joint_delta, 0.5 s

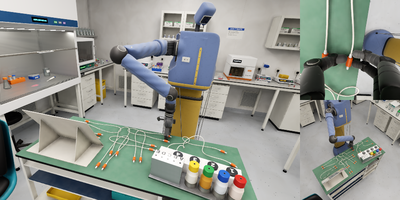R joints 89 26 -124 119 -59 -17 -5, 545 -84 3, -1 0 -100, -100 -7 1, 11, tips 0 -19 159, 15 15 160, -15 15 160. Torso joints 906. Base. Camera 1572 50 718, -89 -25 -38, -29 95 6

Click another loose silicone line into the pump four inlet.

R500500500500500500500499t500497500i500491500m500501500 B500500500
